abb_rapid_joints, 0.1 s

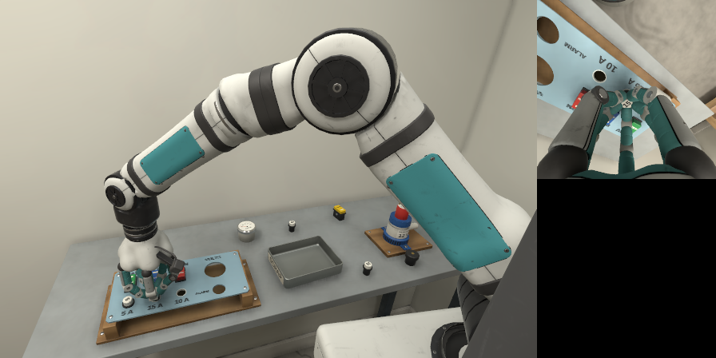R joints -59 37 89 0 53 -23, 363 512 78, 0 0 -100, 14 99 0, 13, tips 0 -13 146, 13 -5 146, 9 12 146, -9 12 146, -13 -5 146. Torso joints 665. Base. Camera -136 349 590, 88 -15 -46, -15 -99 2
MoveAbsJ [-59.3,37.0,89.4,0.0,53.4,-22.9], vmax, fine, tool0;
g_MoveTo 12.8;
Set_thumb [0.0,-13.2,145.9];
Set_index [13.3,-4.6,146.0];
Set_middle [9.2,11.8,146.3];
Set_ring [-8.7,12.2,146.2];
Set_little [-13.1,-4.5,145.9];
Set_torso [664.7];
Set_base [0.0,0.0,0.0];

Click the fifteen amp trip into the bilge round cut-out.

MoveAbsJ [-59.3,37.9,89.6,0.1,52.4,-22.9], vmax, fine, tool0;
g_MoveTo 0.5;
Set_thumb [0.0,6.7,132.0];
Set_index [-12.7,4.5,127.0];
Set_middle [-8.7,-10.3,125.3];
Set_ring [8.3,-11.8,125.3];
Set_little [11.9,4.5,127.9];
